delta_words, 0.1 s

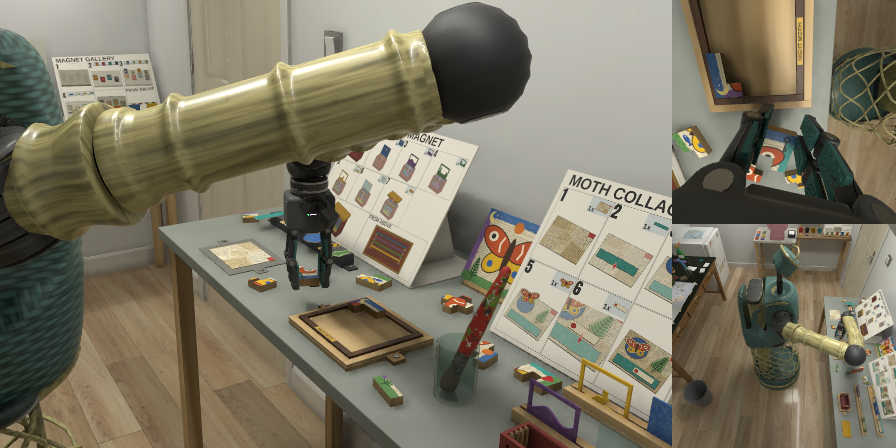R -43 477 1117, -1 100 0, -98 -1 -20, 39. Camera 1355, 0 33 95, 100 -1 0

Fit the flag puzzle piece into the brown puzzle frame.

R right 27 up 1 near 13 ccw 17 close 6
